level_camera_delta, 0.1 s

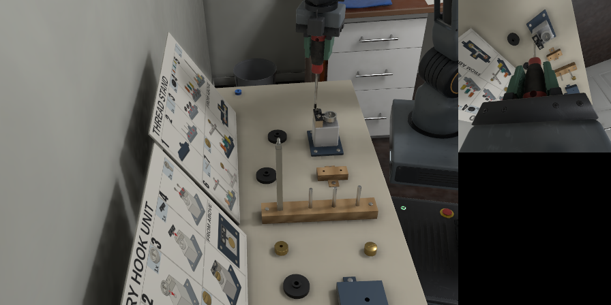R 159 550 1012, -2 100 -2, 92 1 -38, 32. Base. Camera 807, -5 63 77, 100 8 0

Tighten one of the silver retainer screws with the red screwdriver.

R500499500501448501490 B500500500
